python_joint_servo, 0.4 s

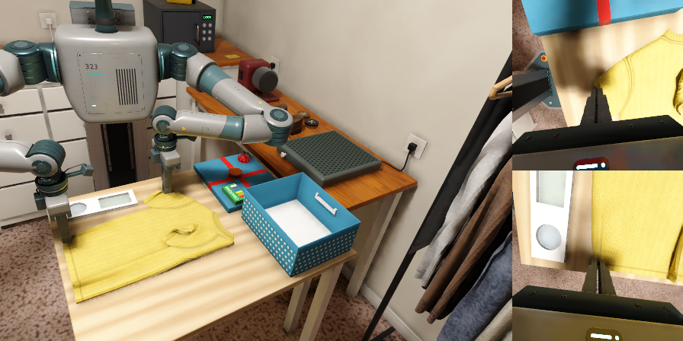R joints 83 41 -94 120 -99 85 -20, 503 -176 15, -1 0 -100, 98 17 -1, 5. L joints 76 34 -91 142 77 -93 27, 362 124 22, -1 0 -100, 98 17 -1, 2. Torso joints 622. Base. Camera 1313 -32 765, -74 37 -56, 37 92 12
right.servo_j([1.443, 0.723, -1.647, 2.101, -1.728, 1.485, -0.356])
right.gripper.move(0.005)
left.servo_j([1.332, 0.600, -1.587, 2.481, 1.339, -1.631, 0.478])
left.gripper.move(0.002)
torso.move(0.622)
base.move(0.000, 0.000, 0.000)

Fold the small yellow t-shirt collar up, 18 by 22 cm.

right.servo_j([1.457, 0.709, -1.636, 2.065, -1.669, 1.507, -0.382])
right.gripper.move(0.000)
left.servo_j([1.381, 0.618, -1.535, 2.451, 1.454, -1.623, 0.430])
left.gripper.move(0.000)
base.move(0.000, 0.000, -0.001)
